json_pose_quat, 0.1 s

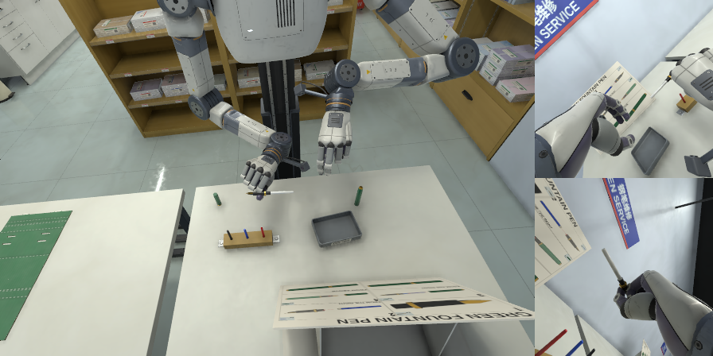R 447 -98 176, 74 -54 -40, 50 5 86, 0, tips 35 65 104, 20 42 64, 6 40 64, -10 38 59, -22 37 55. L 398 106 229, 28 -7 -96, -92 26 -29, 28, tips 15 -25 124, 23 -68 126, 6 -69 126, -10 -40 65, -22 -40 59. Base. Camera 863 4 755, -64 -7 -76, 2 99 -11
{"right": {"position": [0.447, -0.098, 0.176], "rotation": [0.526, 0.669, 0.500, 0.160], "gripper": 0.000, "thumb": [0.035, 0.065, 0.104], "index": [0.020, 0.042, 0.064], "middle": [0.006, 0.040, 0.064], "ring": [-0.010, 0.038, 0.059], "little": [-0.022, 0.037, 0.055]}, "left": {"position": [0.398, 0.106, 0.229], "rotation": [0.093, -0.598, 0.788, -0.112], "gripper": 0.028, "thumb": [0.015, -0.025, 0.124], "index": [0.023, -0.068, 0.126], "middle": [0.006, -0.069, 0.126], "ring": [-0.010, -0.040, 0.065], "little": [-0.022, -0.040, 0.059]}, "base": [0.000, 0.000, 0.000]}

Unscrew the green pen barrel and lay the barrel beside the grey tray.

{"right": {"position": [0.448, -0.097, 0.173], "rotation": [0.521, 0.661, 0.523, 0.131], "thumb": [0.030, 0.080, 0.084], "index": [0.020, 0.043, 0.064]}, "left": {"position": [0.416, 0.047, 0.233], "rotation": [0.112, -0.659, 0.725, -0.167], "middle": [0.006, -0.068, 0.126], "ring": [-0.010, -0.041, 0.065], "little": [-0.022, -0.039, 0.060]}}
